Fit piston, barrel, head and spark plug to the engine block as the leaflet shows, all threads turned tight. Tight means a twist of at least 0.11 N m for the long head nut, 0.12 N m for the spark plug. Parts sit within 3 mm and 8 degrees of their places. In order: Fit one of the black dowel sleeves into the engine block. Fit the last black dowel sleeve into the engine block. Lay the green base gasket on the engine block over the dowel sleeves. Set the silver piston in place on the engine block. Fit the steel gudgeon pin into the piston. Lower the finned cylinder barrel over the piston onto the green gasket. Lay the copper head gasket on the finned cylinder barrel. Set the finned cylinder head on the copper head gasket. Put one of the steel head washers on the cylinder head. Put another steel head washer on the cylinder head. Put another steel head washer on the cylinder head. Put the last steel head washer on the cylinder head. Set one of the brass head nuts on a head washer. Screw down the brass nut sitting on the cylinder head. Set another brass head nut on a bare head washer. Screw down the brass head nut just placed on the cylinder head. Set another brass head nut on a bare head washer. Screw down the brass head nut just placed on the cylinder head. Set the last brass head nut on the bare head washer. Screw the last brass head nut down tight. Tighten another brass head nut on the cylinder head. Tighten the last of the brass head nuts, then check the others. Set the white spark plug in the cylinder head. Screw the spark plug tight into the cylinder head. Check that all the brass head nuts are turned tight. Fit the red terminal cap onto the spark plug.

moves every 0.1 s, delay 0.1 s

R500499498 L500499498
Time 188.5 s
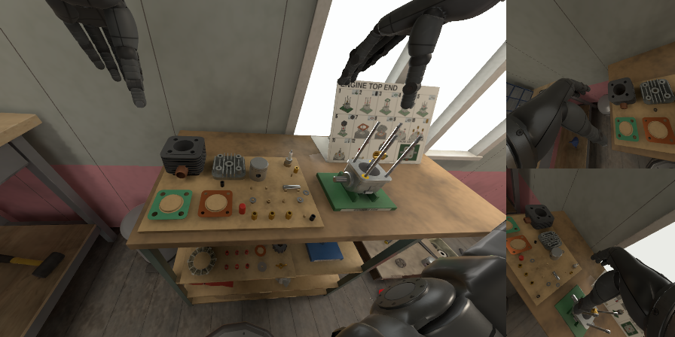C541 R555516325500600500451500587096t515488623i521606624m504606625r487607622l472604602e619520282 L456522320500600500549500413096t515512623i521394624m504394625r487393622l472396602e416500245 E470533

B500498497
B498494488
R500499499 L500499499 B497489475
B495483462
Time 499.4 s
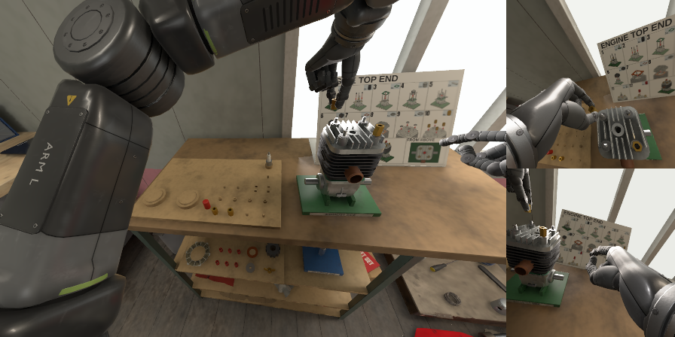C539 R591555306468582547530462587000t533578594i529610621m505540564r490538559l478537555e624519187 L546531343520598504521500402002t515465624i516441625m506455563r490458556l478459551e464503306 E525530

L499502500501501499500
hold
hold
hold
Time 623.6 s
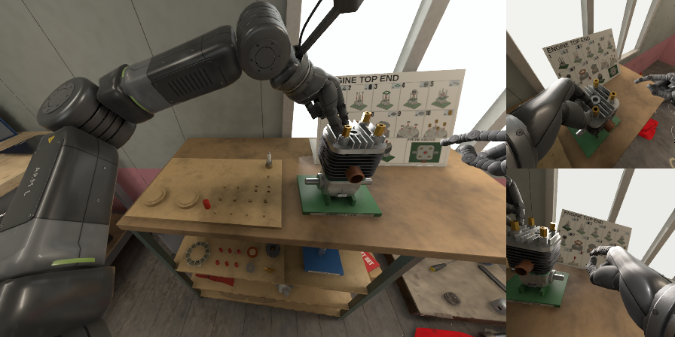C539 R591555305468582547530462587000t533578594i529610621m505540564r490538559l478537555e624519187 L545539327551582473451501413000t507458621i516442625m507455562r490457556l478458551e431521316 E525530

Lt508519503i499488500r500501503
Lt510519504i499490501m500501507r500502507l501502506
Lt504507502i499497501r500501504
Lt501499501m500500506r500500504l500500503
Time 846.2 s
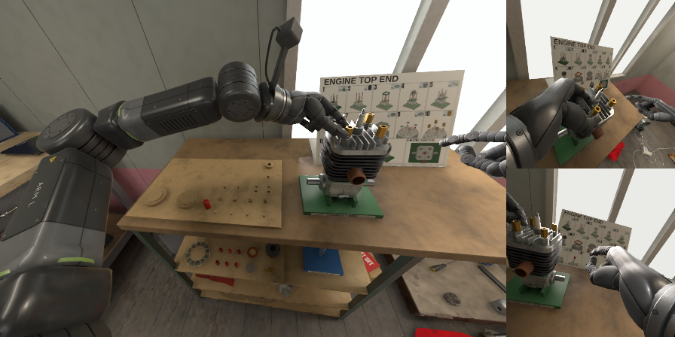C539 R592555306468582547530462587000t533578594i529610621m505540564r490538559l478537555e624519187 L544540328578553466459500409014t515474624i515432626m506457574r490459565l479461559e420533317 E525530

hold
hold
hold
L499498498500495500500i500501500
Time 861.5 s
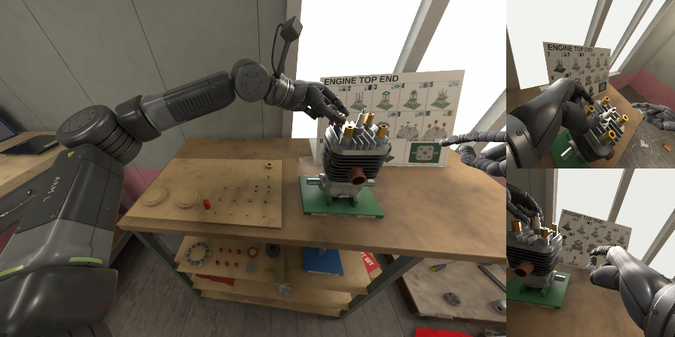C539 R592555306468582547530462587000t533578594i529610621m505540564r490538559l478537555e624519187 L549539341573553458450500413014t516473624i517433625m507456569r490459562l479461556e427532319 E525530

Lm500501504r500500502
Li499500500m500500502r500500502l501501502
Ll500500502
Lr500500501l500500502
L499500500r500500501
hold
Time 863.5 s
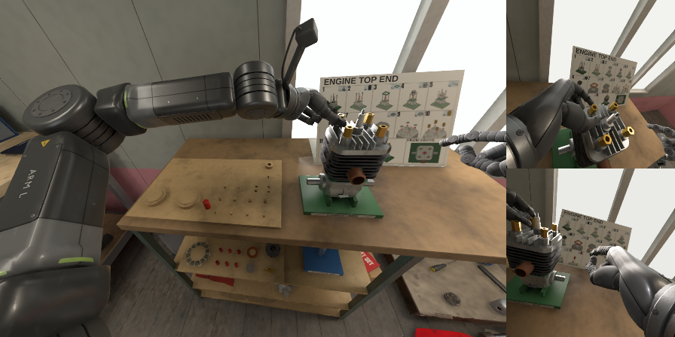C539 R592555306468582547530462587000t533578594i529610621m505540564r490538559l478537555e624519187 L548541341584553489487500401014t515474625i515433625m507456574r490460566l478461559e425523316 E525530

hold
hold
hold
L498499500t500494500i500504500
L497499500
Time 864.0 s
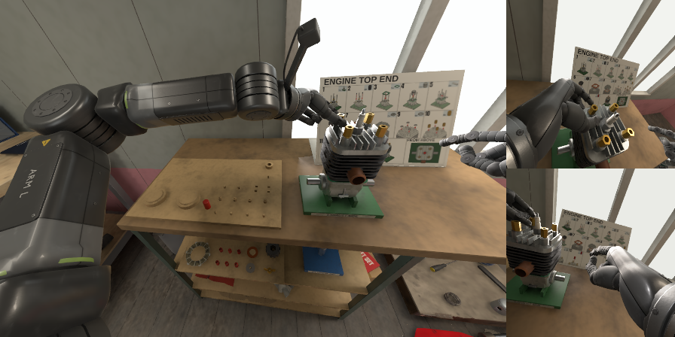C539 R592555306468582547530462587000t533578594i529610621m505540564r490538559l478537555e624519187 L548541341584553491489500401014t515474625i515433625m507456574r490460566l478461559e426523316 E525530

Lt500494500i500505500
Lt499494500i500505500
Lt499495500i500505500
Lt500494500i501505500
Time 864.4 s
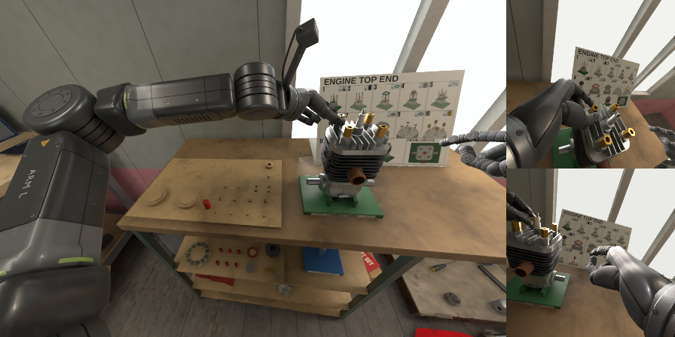C539 R592555306468582547530462587000t533578594i529610621m505540564r490538559l478537555e624519187 L547541341584553491489500401003t515466625i515439626m507456574r490460566l478461559e425523316 E525530

Lt501492497i501508497m500500499r500500499
Lt502484494i503516494m500500497r500500497l501500498
Lt503477490i504522490
Lm500500497r500500497l501499497
Lt503477491i504522491m500500497r500500497
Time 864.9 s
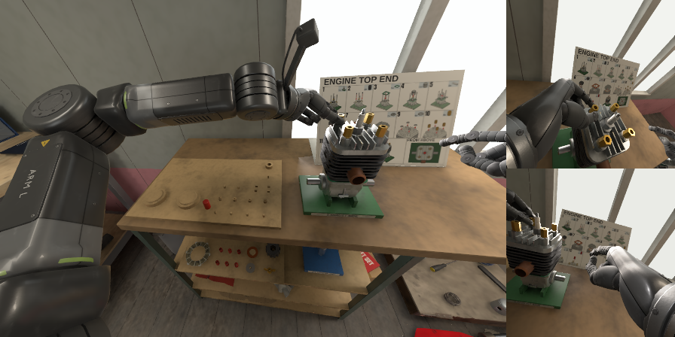C539 R592555306468582547530462587000t533578594i529610621m505540564r490538559l478537555e624519187 L547541341584553491489500401001t515464624i516441625m507456572r490460564l479461558e425523316 E525530

Lm500500497l500500498
Lm500500497r500500497l500500498
hold
Lm500500497r500500497l500499498
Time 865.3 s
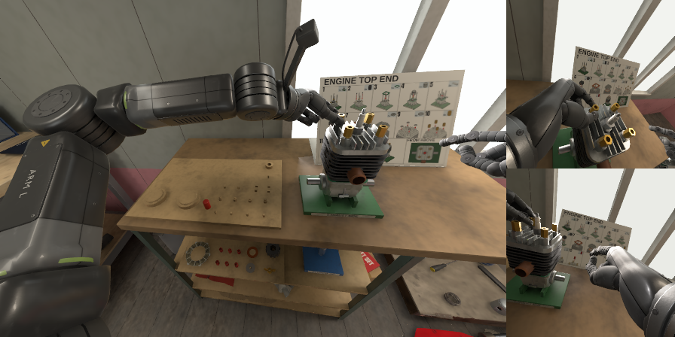C539 R592555306468582547530462587000t533578594i529610621m505540564r490538559l478537555e624519187 L547541341584553491489500401000t516464624i518441625m507456568r491460559l479460554e425523316 E525530

hold
Lm500500497r499499498l500499498
L499496500
Lm500499498r500499499l500499498
hold
Lt504477491m500499499r500499499
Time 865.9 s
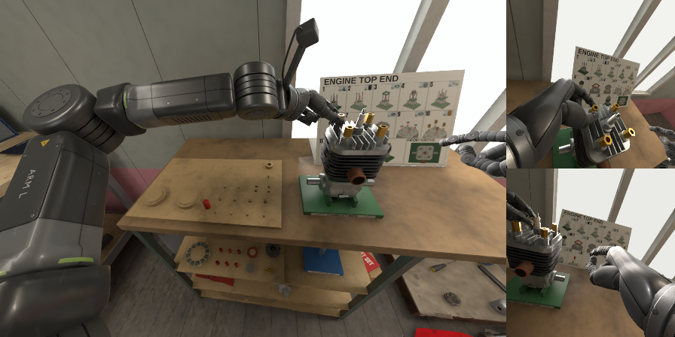C539 R591555306468582547530462587000t533578594i529610621m505540564r490538559l478537555e624519187 L547541341584553490489500401001t515464624i518441625m507456564r490459557l478459552e425523316 E525530

hold
hold
L499498500500504500500
L500498501500509500500e495501499
L500498502500515500500t505476491r500499499
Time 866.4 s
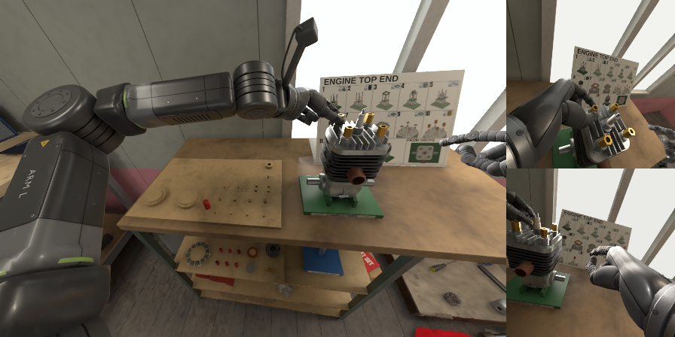C539 R591555306468582547530462587000t533578594i529610621m505540564r490538559l478537555e624519187 L547541341583553486483500401001t515464625i518441625m507455563r490458556l478458551e425523316 E525530

L500498502500517499500
L500498501500515499500
L500497500501511499500
L500497499501507500500e502501501
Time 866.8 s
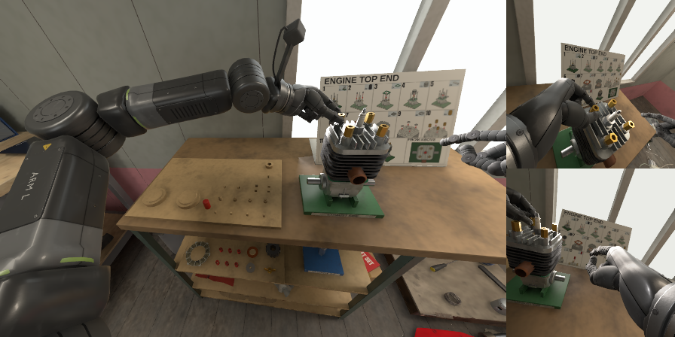C539 R591555306468582547530462587000t533578594i529610621m505540564r490538559l478537555e624519187 L547540342580553471466500406002t517465625i518442625m507455563r490457556l478458551e424525316 E525530

Lt504475489i501520491
hold
hold
hold
hold
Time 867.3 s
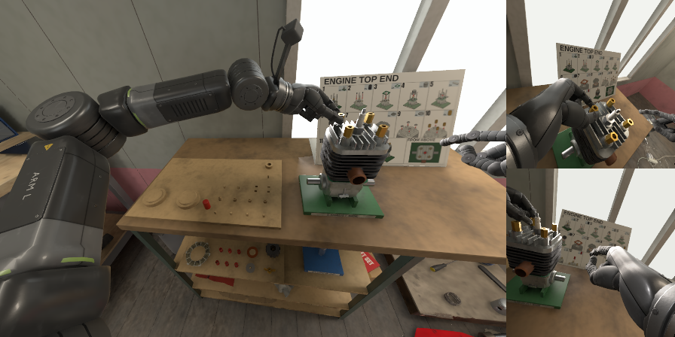C539 R591555305468582547530462587000t533578594i529610621m505540564r490538559l478537555e624519187 L547540342578553468462500407001t517465625i516442625m507455563r490457556l478458551e424525316 E525530

hold
hold
L499499498
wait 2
L499499499500503500500
L499499499500506500500
L500498500500508500500
L500498500500509500500
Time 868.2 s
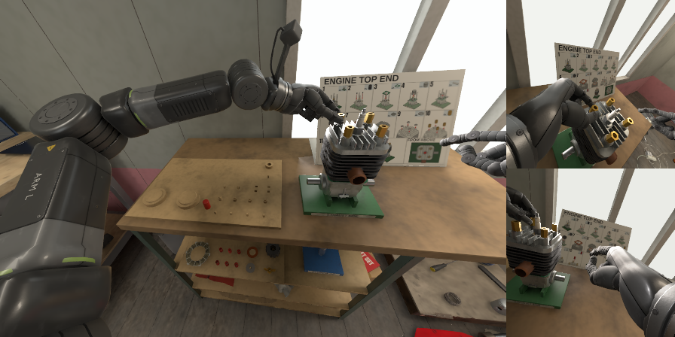C539 R591555306468582547530462587000t533578594i529610621m505540564r490538559l478537555e624519187 L547540342577553465459501409001t517464625i516442625m507455563r490457556l478458551e424527317 E525530

L500498500499509500500
L500498499499507499500t502476490i503520492
hold
L499498498
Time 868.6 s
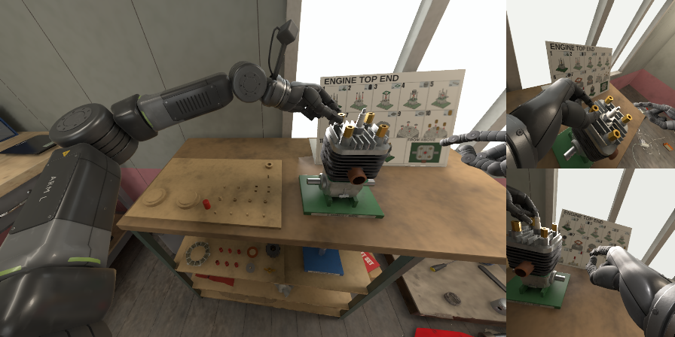C539 R591555305468582547530462587000t533578594i529610621m505540564r490538559l478537555e624519187 L547540342573553457449500414002t518465625i516442625m507455563r490457556l478458551e425532319 E525530

hold
hold
L500499499500504501500
L500499500500508501500
L500499500500510500500
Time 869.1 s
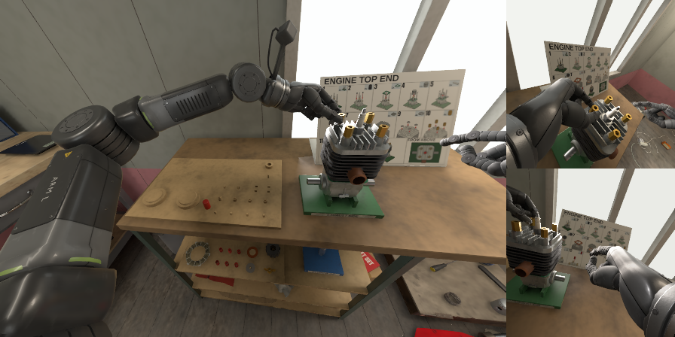C539 R591555305468582547530462587000t533578594i529610621m505540564r490538559l478537555e624519187 L547540342572553456448500415002t518465625i516442625m507455563r490457556l478458551e426533319 E525530

L500499499500509500500
L500498499
Lt500476490
hold
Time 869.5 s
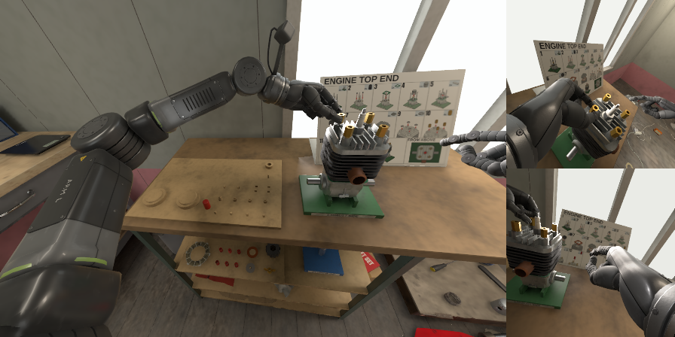C539 R591555305468582547530462587000t533578594i529610621m505540564r490538559l478537555e624519187 L547540342567553448439500421002t519465625i516442625m507455563r490457556l478458551e429537321 E525530

hold
Lt500487496i502510497
Lt501500500i500501500
L500499498t500501500i500499500
Lt500501500i500499500
Lt500502499i500499499
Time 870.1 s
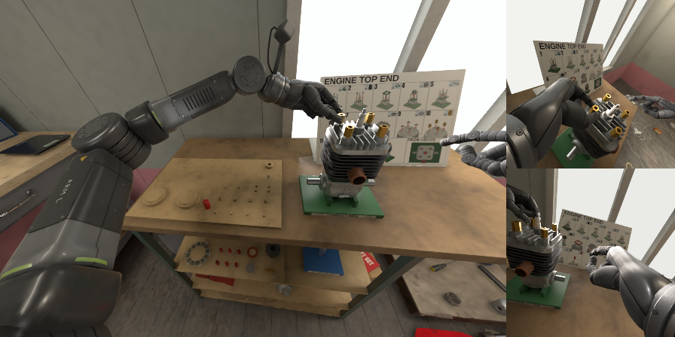C539 R591555305468582547530462587000t533578594i529610621m505540564r490538559l478537555e624519187 L547540342567553448439500421005t518467625i515440626m507455563r490457556l478458551e429537321 E525530

Lt500502500i500498500
Lt499507500i500493500m500502503r500501504l500501503
Lt498506500i500492500m500501503r500501503
Lt498504500i500496500m500501507r500502506l501502506
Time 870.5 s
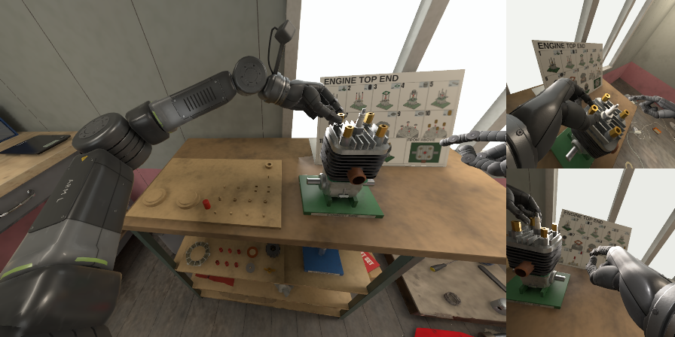C539 R591555306468582547530462587000t533578594i529610621m505540564r490538559l478537555e624519187 L548540342567553448438500421009t518470625i515436625m507455564r490458556l478459551e429537321 E525530

Lt498501500i499500500m499501507r500501504
Lm499500506l500500503
Li500501500m500500503r500500502l500500502
Li500501500m500500502r500500502l500500502
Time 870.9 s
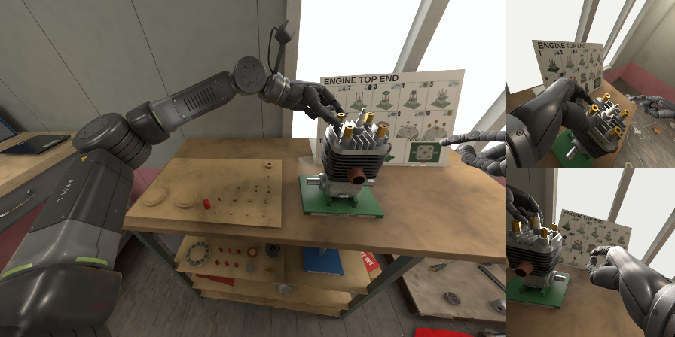C539 R591555306468582547530462587000t533578594i529610621m505540564r490538559l478537555e624519187 L548540342567553448438500421015t516474625i515432625m506457572r490459563l478460558e429537321 E525530

Lm500500502
L498495499r500500502
L498489500m500499501
L497481501
L497474501r500501501e504487498
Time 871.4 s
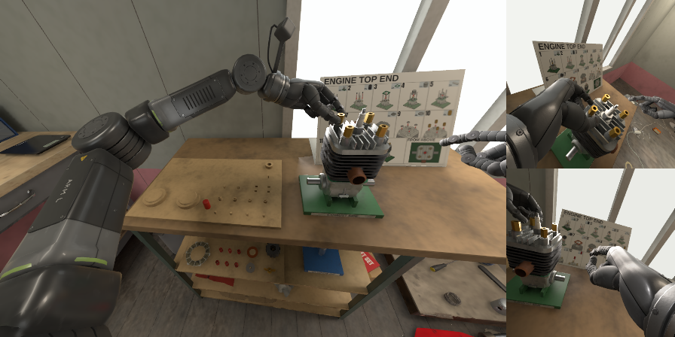C539 R591555306468582547530462587000t533578594i529610621m505540564r490538559l478537555e624519187 L547539342567553448438500421014t516474625i515432625m506457574r490459565l478461559e429536321 E525530

L498472500503501501500
L501477496509502505500
L504485493514503509500
L507489490518504512500
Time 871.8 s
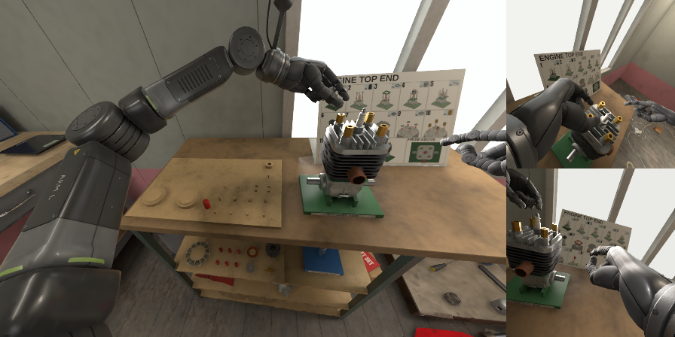C539 R591555305468582547530462587000t533578594i529610621m505540564r490538559l478537555e624519187 L547530342565557450437502422015t515474625i515432625m506456574r490460566l479461559e431530320 E525530

L507493490519505513500
L507494489519505513500
L507495489519504513500
L507496489519504513500e515475490
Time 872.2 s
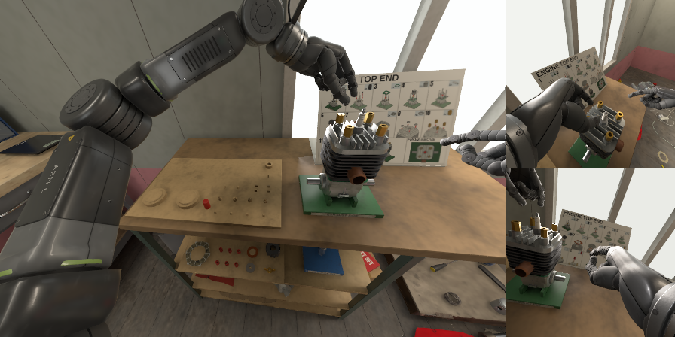C539 R591555305468582547530462587000t533578594i529610621m505540564r490538559l478537555e624519187 L549527339550578463431510428015t515474625i515432625m506456574r490460566l479461559e438521318 E525530

L507496489520505513500
L507495489520505513500
L507496489520504513500
L508496489520504513500
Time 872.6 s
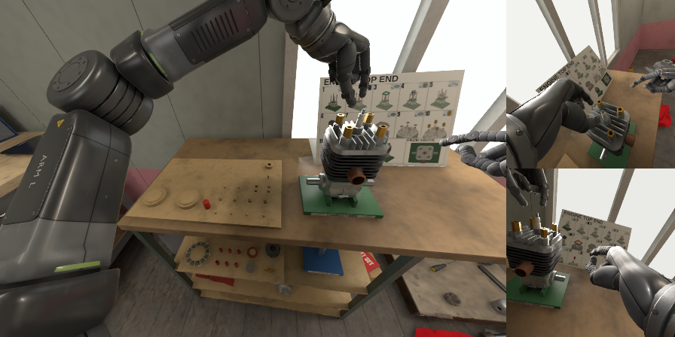C539 R591555306468582547530462587000t533578594i529610621m505540564r490538559l478537555e624519187 L552527336530594487424516437015t515474625i515432625m506456574r490460566l479461559e446510313 E525530

L507497488519505513500
L507497488519505512500
L506497488519505512500e517481485
L507497489519504513500
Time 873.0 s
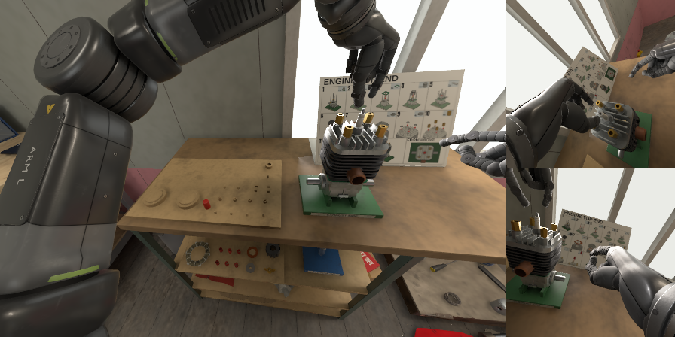C539 R591555306468582547530462587000t533578594i529610621m505540564r490538559l478537555e624519187 L555526332513598512417517447015t515474625i515432625m506456574r490460566l479461559e453503308 E525530

L507497489520504513500
L507498489520504513500
L506499488519505513500
L506499489519505513500
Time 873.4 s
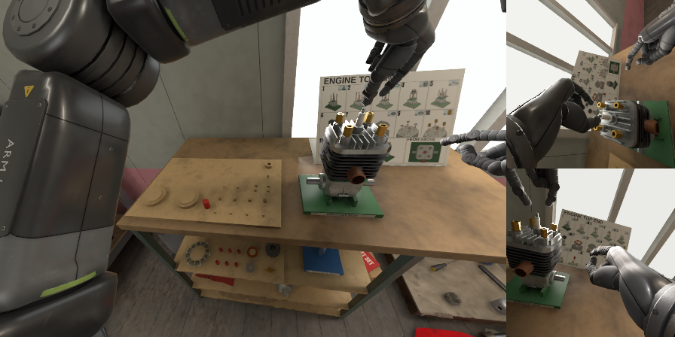C539 R591555306468582547530462587000t533578594i529610621m505540564r490538559l478537555e624519187 L557525329499594535412515455015t515474625i515432625m506456574r490460566l479461559e458498303 E525530

L506498489519505512500e517486482
L506499489520504512500
L506499489519504512500
L506500489519505513500
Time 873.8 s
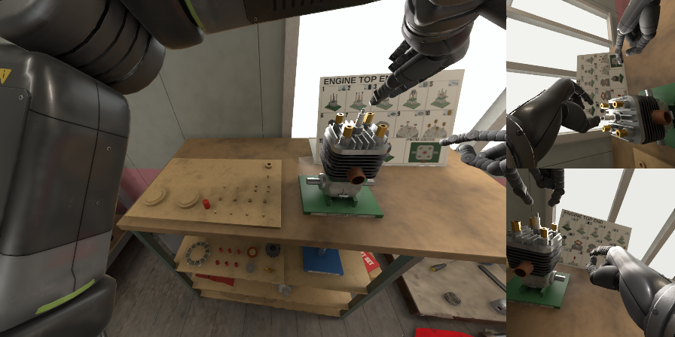C539 R591555306468582547530462587000t533578594i529610621m505540564r490538559l478537555e624519187 L560525326486580559407510464015t515474625i515432625m506456574r490460566l479461559e465492296 E525530

L505504490518505513500e517499491
L504514491516504511500e517504497
L503521494512502507500
L500525497
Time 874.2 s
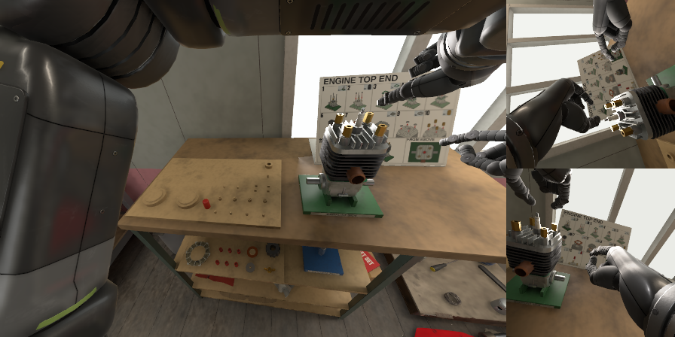C539 R591555306468582547530462587000t533578594i529610621m505540564r490538559l478537555e624519188 L562526323478559577404502472015t515474625i515432625m506456574r490460566l479461559e472491292 E525530

L498519498502500501500
L498510500
hold
hold
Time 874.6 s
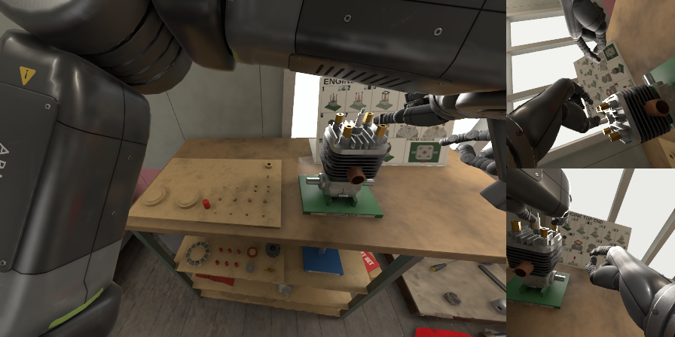C539 R591555306468582547530462587000t533578594i529610621m505540564r490538559l478537555e624519187 L563534322477554581404500472015t515474625i515432625m506456574r490460566l479461559e474493293 E525530

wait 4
L498499500
hold
L498499500
hold
hold
L498505499
L498510499500501500500
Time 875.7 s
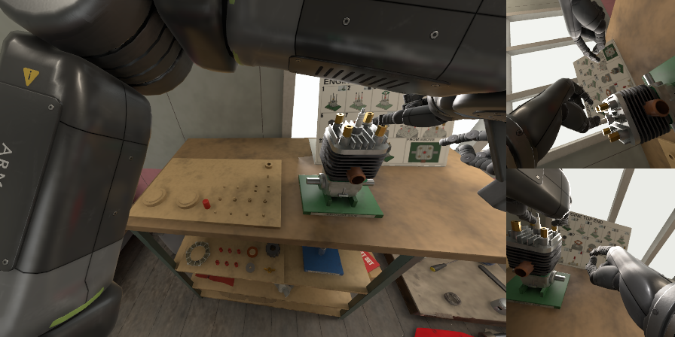C539 R591555306468582547530462587000t533578594i529610621m505540564r490538559l478537555e624519187 L563534323477554581404500472015t515474625i515432625m506456574r490460566l479461559e474493293 E525530

L498514500
L498512500
L498507499
L499502499
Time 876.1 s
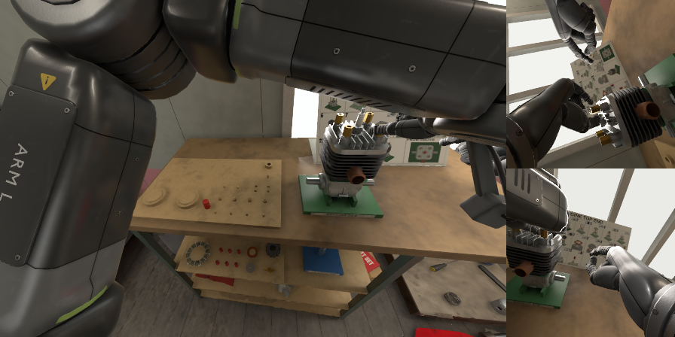C539 R591555306468582547530462587000t533578594i529610621m505540564r490538559l478537555e624519187 L562539323477554581404500473015t515474625i515432625m506456574r490460566l479461559e474494295 E525530

hold
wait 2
L497499500t499493500i500505500
hold
L497499500t500494500i501506500
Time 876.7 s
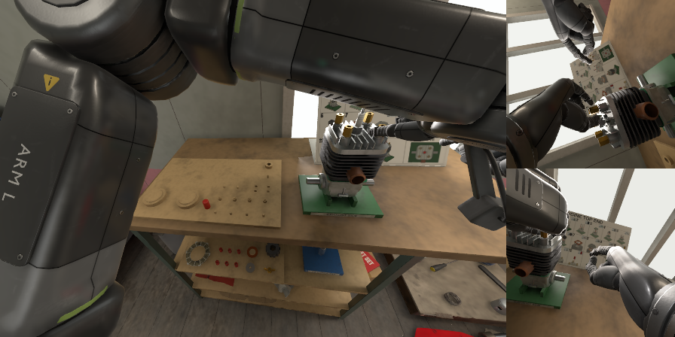C539 R591555306468582547530462587000t533578594i529610621m505540564r490538559l478537555e624519187 L562540323477554581404500473008t515469625i515436626m506456574r490460566l479461559e474495295 E525530

Lt500494499i500506500
Lt500494500i500505500
Lt500495500i500501500
Lt501495498i501507498
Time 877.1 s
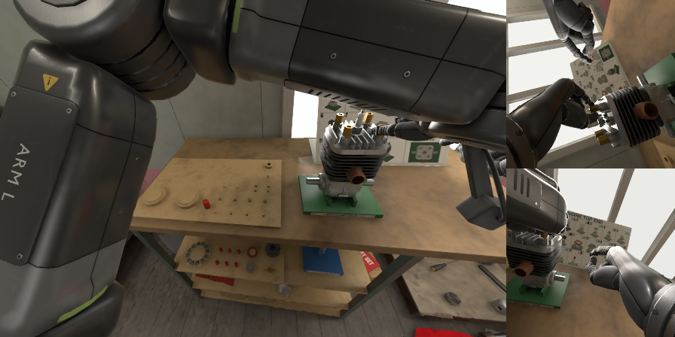C539 R591555306468582547530462587000t533578594i529610621m505540564r490538559l478537555e624519187 L562540323477554581404500473002t515465625i515439626m506456574r490460566l479461559e474495295 E525530

L498499500t502487495i503515495m500500497r500500498l500500498
Lt502479491i504523490r500500497
Lt502478491i504524490m500500497r500500497l501500497
Li504523490m500500497r500500497
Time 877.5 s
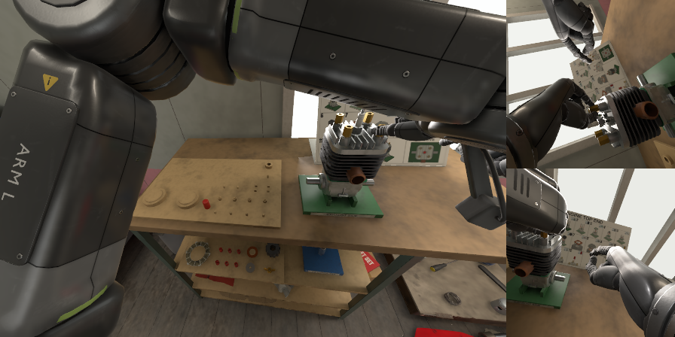C539 R591555306468582547530462587000t533578594i529610621m505540564r490538559l478537555e624519187 L562540323478554581404500473001t515464624i516441625m506456572r490460564l478461557e474495295 E525530

Li504522491m500500497r500500497l501499498
Lm500500497r500500497l500499498
Lt502479491i497523489m500500497r500500497l500500498
Lm500500497r500500497l500500498
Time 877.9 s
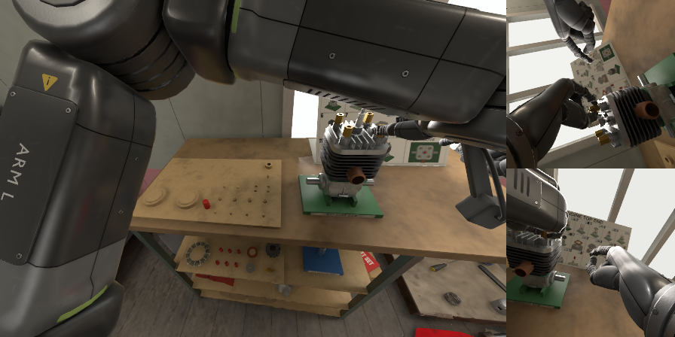C539 R591555306468582547530462587000t533578594i529610621m505540564r490538559l478537555e624519187 L562540323478554581404500473000t516464624i524441626m506456568r491460560l479460554e474495295 E525530

hold
Lt506478491i504521491m500500497r499499498l500499498
L497497500500503499500
L496497500500507499500
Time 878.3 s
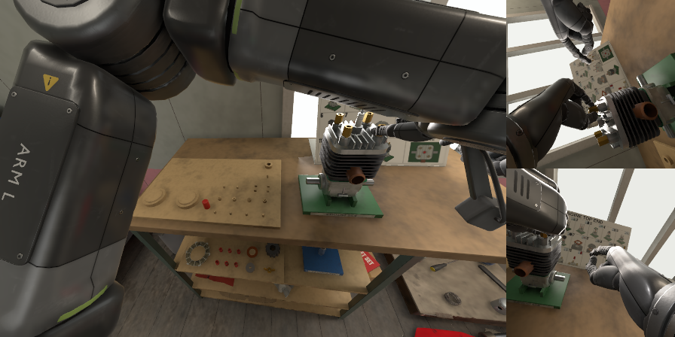C539 R591555306468582547530462587000t533578594i529610621m505540564r490538559l478537555e623519187 L562540323479554581403500475001t514464624i516441625m507456564r490460557l479459552e473495296 E525530

L496497499500511500500m500499498r500498499l500499499e484499507
L496498499500514500500e480501509
L496498499500513500500
L496498500500511500500
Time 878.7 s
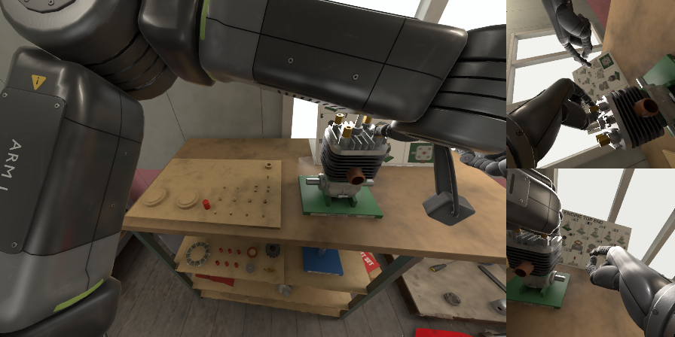C539 R591555306468582547530462587000t533578594i529610621m505540564r490538559l478537555e624519187 L562540323491554583401500489001t516463624i516441625m507455562r490458556l478458551e468495298 E525530

L498498500500507500500
Lt503480492r500499499
hold
hold
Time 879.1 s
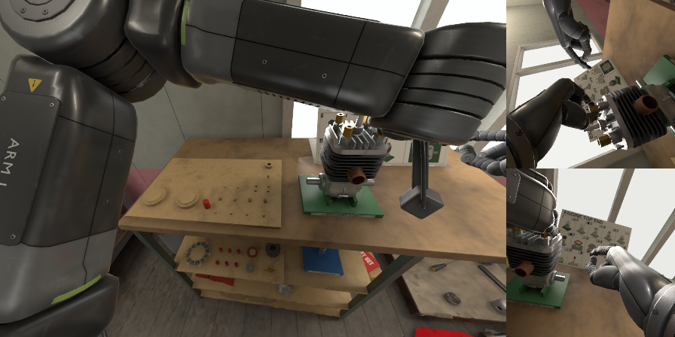C539 R591555306468582547530462587000t533578594i529610621m505540564r490538559l478537555e624519187 L562540323498554584400500497000t517463624i516440625m507455562r490457556l478458551e464496301 E525530

hold
L498499499500503499500
L497499499500506499500
L497499500500509500500
L497498500500511500500
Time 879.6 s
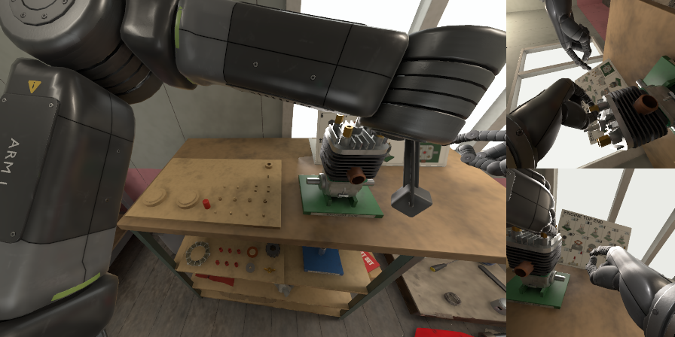C539 R591555306468582547530462587000t533578594i529610621m505540564r490538559l478537555e624519187 L562540323503554584400500504000t517463624i516440626m507455562r490457556l478458551e461497302 E525530

L497498499500510500500
L497499499500507500500
L498499499500504500500t501481493i504523490
hold
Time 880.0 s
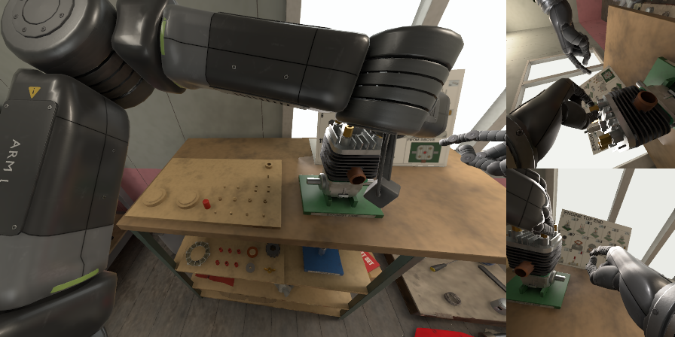C539 R591555306468582547530462587000t533578594i529610621m505540564r490538559l478537555e624519187 L562540323511554583401500514000t517462623i516439626m507455562r490457556l478458551e457499304 E525530

hold
L498499499500504499500
L497499500500508499500
L497499500500510499500e487504505
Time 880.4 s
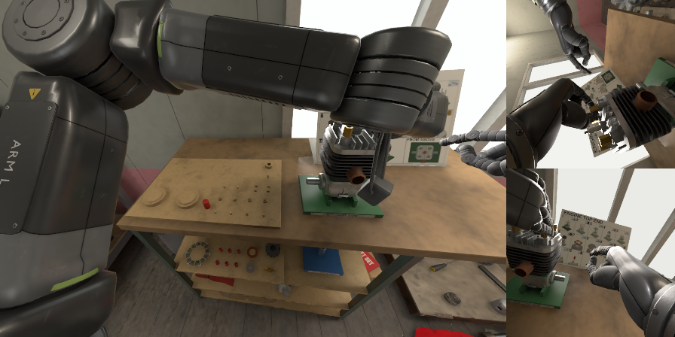C539 R591555306468582547530462587000t533578594i529610621m505540564r490538559l478537555e624519187 L561540323515554583402500517000t517463624i516440626m507455562r490457556l478458551e456499305 E525530

L497499500500508500500
L498499499500505500500t500482493
L499499499
hold
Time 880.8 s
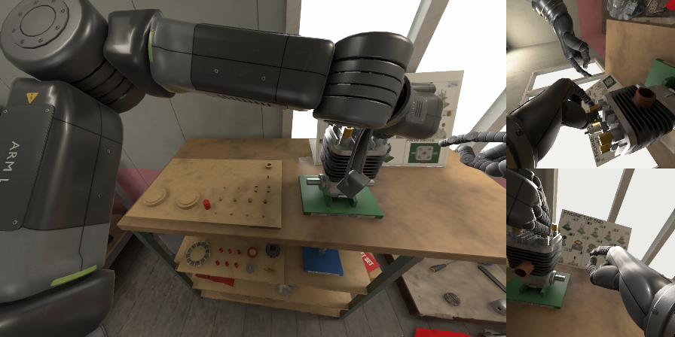C539 R591555306468582547530462587000t533578594i529610621m505540564r490538559l478537555e624519187 L561540323522554581403500526000t518462623i515439626m507455562r490457556l478458551e452501307 E525530

hold
Lt499491497i502513496
Lt499500500i500501500
Lt500501500i500499500
Lt500501500i500499500
Lt500501500i500498500
Lt500502500i500497500
